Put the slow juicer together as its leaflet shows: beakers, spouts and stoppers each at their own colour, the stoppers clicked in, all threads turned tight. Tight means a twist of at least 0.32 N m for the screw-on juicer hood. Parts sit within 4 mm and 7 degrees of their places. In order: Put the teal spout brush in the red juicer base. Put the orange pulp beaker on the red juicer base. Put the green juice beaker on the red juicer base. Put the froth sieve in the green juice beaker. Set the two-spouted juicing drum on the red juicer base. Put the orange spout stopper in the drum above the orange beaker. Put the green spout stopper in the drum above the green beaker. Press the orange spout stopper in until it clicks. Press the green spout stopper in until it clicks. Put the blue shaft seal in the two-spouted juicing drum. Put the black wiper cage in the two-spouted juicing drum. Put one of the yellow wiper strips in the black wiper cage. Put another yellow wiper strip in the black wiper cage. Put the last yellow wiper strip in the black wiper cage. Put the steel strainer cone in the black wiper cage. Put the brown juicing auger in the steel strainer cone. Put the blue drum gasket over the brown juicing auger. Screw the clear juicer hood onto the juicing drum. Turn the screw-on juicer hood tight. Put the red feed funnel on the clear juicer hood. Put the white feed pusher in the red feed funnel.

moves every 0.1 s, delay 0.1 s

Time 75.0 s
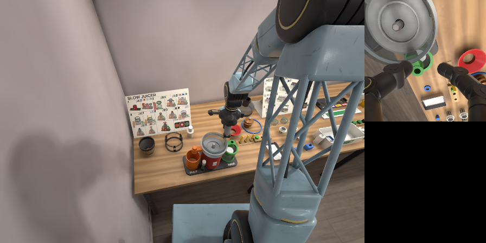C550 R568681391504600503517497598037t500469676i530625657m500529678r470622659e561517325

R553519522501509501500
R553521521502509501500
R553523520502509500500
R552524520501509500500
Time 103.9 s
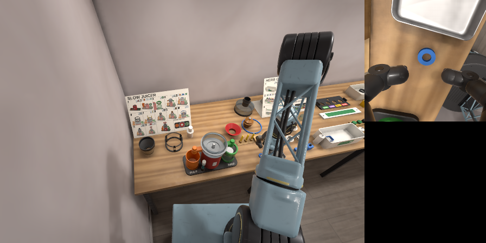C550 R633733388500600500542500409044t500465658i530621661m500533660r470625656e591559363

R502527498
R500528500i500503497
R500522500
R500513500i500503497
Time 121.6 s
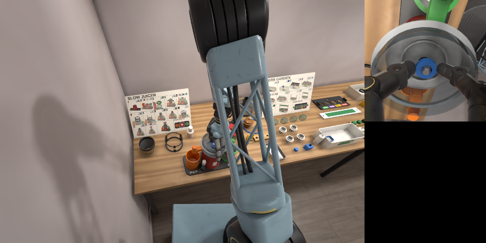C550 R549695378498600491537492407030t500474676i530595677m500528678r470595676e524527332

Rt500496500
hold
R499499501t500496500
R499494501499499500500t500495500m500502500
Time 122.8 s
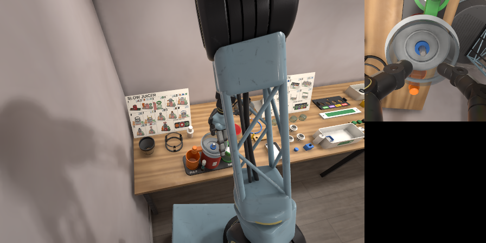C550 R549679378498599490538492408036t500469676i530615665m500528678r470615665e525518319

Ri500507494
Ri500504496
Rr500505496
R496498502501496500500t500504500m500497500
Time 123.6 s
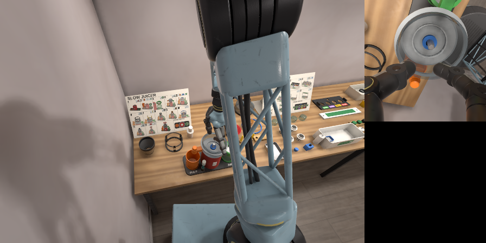C550 R542677382498600491559494419017t500477674i530621660m500517675r470624657e525518318

R476505512502472503500t500511497i500498502m500486496r500497503
R478504511502472503500t500498501i500502498m500503502r500503497
R480503511502472503500m500507503r500505496
R480504511502472503500
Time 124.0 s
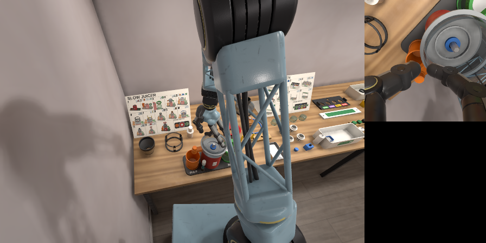C550 R532679387498600492587498451017t500478675i530622660m500519677r470624658e526520321

R481504510502472503500i500503497r500501499
R482504509502472503500i500503497
R482505509502472503500i500503497
R483505509502472502500r500502498
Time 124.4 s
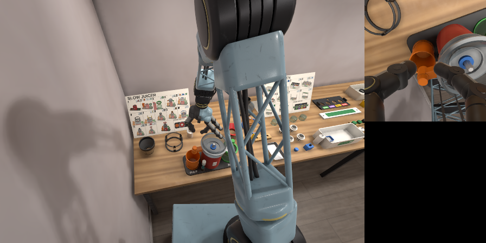C550 R524681391497600493600503493025t500474676i530619662m500523678r470623659e527521324

R483506509502472502500i500503497
R484506509503472503500i500503497
R485506509503472503500i500503497r500503497
R485507508502472502500i500503497
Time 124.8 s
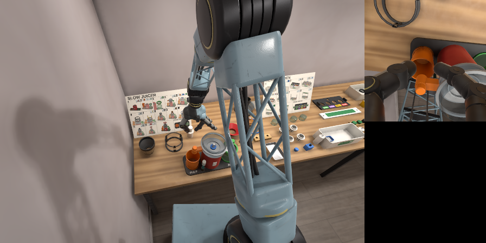C550 R517684395496600495593505535026t500474676i530617663m500523678r470623659e528523328

R484508508502472501500
R485508508503472502500
R485508507503472502500
R486508507502472501500i500506495
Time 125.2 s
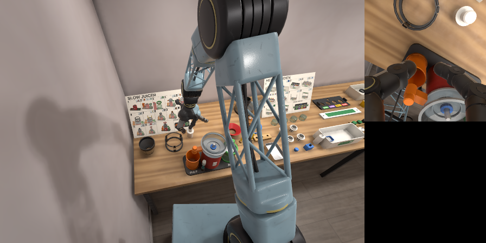C550 R510687398496600497570505572026t500474676i530615665m500523678r470622659e529526332

R485509508502472501500
R485509508502472502500
R486509507502472502500i500505496
R486510508503472501500i500505496
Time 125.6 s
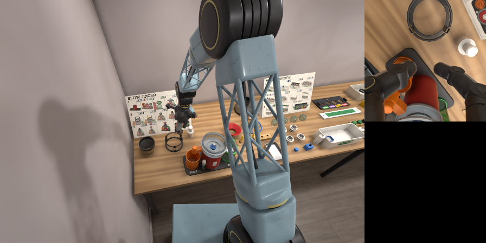C550 R503691401495600498533504594026t500474676i530619662m500523678r470622659e531529338

R485511508503472501500i500505496e506510514
R485511507503472501500i500504496e507511515
R486511508503472501500i500503497
R485512508503472500500
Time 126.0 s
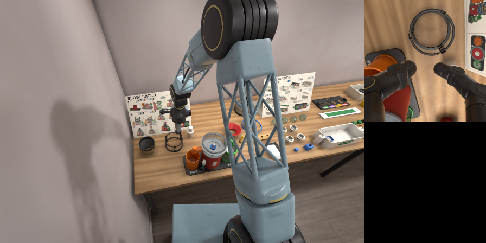C550 R497696405495600500490500600026t500474676i530623658m500523678r470622659e533534344

R485512508503472500500
R484513508502472500500
R484513508502472500500
R483514510503472500500
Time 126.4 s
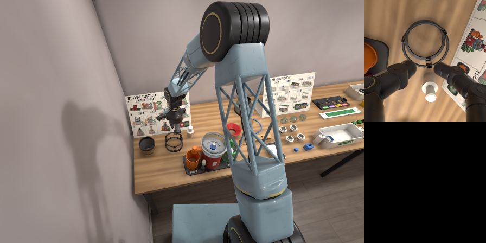C550 R490702408495600501449497586026t500474676i530625657m500523678r470622659e533540350

R483515510503472500500
R481516510503472500500
R480517510503472500500
R482517509503477500500
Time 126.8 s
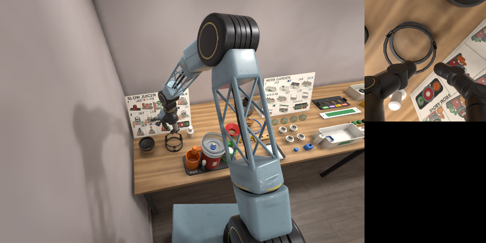C550 R481709413494600502418494556026t500474676i530625657m500523678r470622659e532548357

R488517506502485500500
R495512503501492501500
R498505501
hold
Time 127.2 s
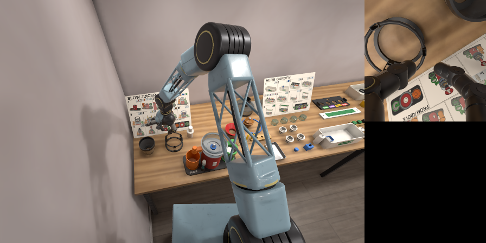C550 R478714414493600503410493543026t500474676i530625657m500523678r470622659e531553361

hold
hold
R500509500
R499519500
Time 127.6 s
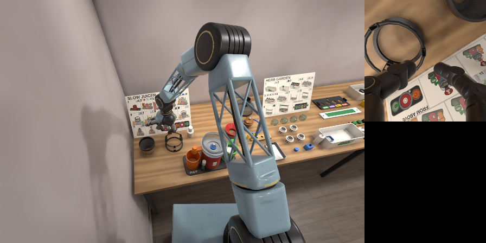C550 R478715415493600503410492544026t500474676i530625657m500523678r470622659e531554362

R498527500500500499500
R499527500
R499521498
R500514499
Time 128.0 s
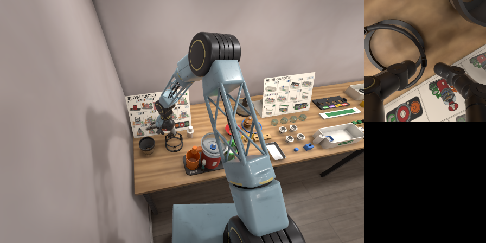C550 R477726414494600503410494544026t500474676i530625657m500523678r470622659e527561365

hold
R500501500
hold
hold
R500500500500501500500t500503500m500497500r500502498
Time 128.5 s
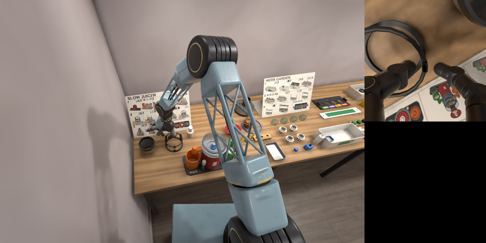C550 R477728414494600503410493544026t500474676i530625657m500523678r470622659e526562366

Rt500504500m500495500
R500500500500501500500t500504500
Rt500504500m500495500
Rt500504500m500495500
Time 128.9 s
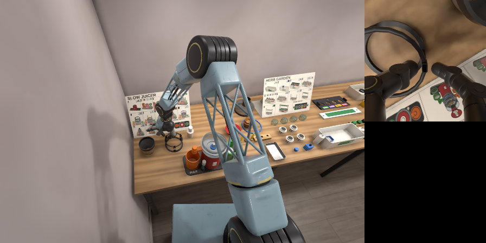C550 R477728414494600503411493545017t500478675i530625657m500519678r470621660e526562366

Rt500504500m500495500
Rt500504500m500495500
Rt500504500m500495500
Rt500504500m500495500
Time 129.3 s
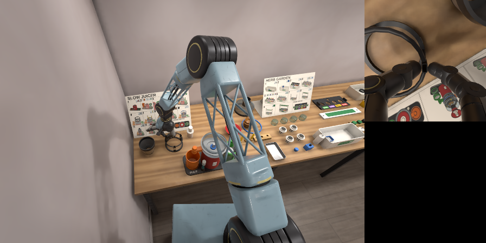C550 R477728414494600503411493545006t500483676i530625657m500512679r470621660e526562366

Rt500499500m500499499
Rt500506498i500497503m500488495r500502499
Rt500514494i500493506m500477489r500498502
Rt500520491m500470484r500494505
Ri500492506r500492506
Rt500520490i500492506r500492506
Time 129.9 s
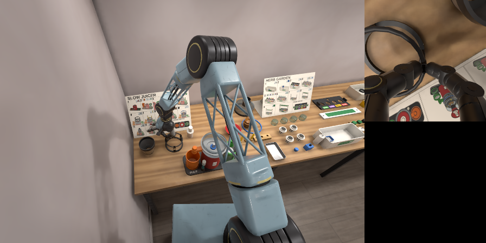C550 R477728414494600503411493545002t500484675i530618662m500510677r470619662e526562366

Rt500520491i500492506m500471484r500492506
Ri500492505r500492505
Ri500492505r500493505
Ri500492505r500496502
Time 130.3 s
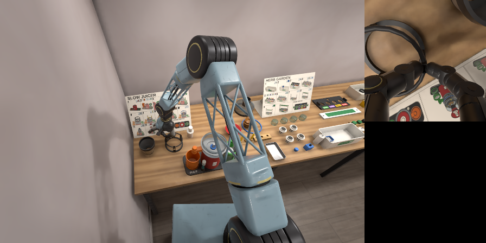C550 R477728414494600503411493545002t500485675i530609669m500510677r470608670e526562366

Rt500519491i500492505r500496502
Ri500493504r500499500
Ri500496502r500496502
Ri500498501r500495502
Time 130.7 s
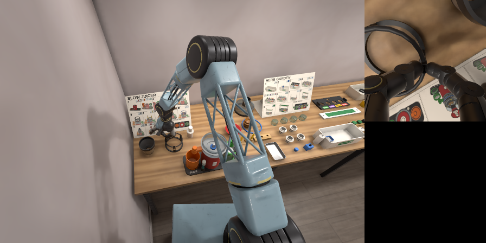C550 R477728414494600503411493545002t500485675i530599675m500510677r470604672e526562366

Ri500498501r500495503
Rr500495502
Rr500496502
hold
Ri500499500r500497501
R500498499
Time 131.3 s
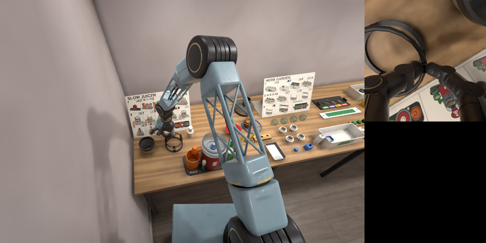C550 R477728414494600503411493545002t500485675i530597676m500510677r470596676e526562366

R501496499500499500500
R500493500i500498501
R500491500
R500491500
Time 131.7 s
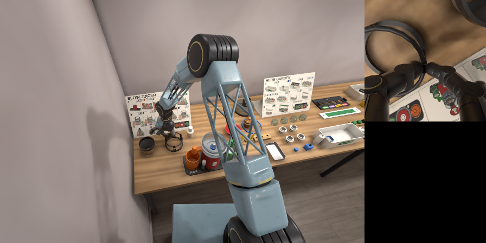C550 R477725414494600503410493544002t500485675i530596676m500510677r470594676e527560365

R501489500
R501476500
R500461500
R500448500
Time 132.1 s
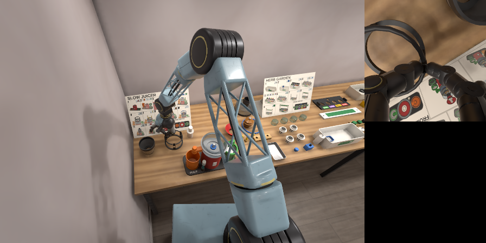C550 R477715414494600504410493544002t500485675i530595677m500510677r470594676e530553361

R501444499
R504442498499499500500
R508443495
R516445491499498500500
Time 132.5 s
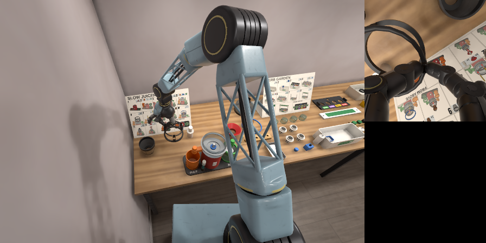C550 R479691413494600504410493543002t500485675i530595677m500510677r470594676e537538350

R524449487499497500500
R532457482499497500500
R539465478499497499500
R544472475499497499500
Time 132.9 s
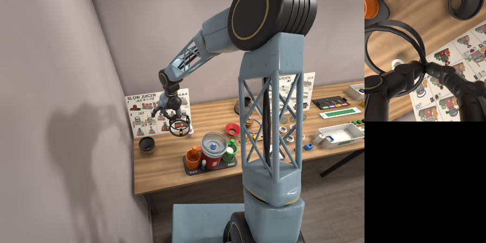C550 R492672406494600504408493539002t500485675i530595677m500510677r470594676e549524335

R547478472499497500500
R549485471499497500500
R550491471499496500500
R551499471498497499500
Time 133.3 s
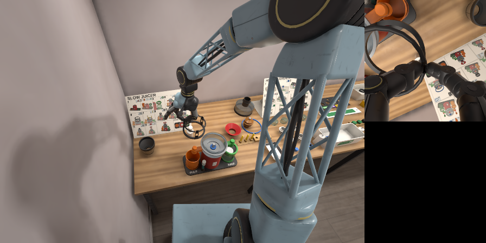C550 R513664394493600504406492534002t500485675i530595677m500510677r470594676e560515320

R550504472498497499500e521490477
R544506475499498500500
R536507478499499500500
R523509486
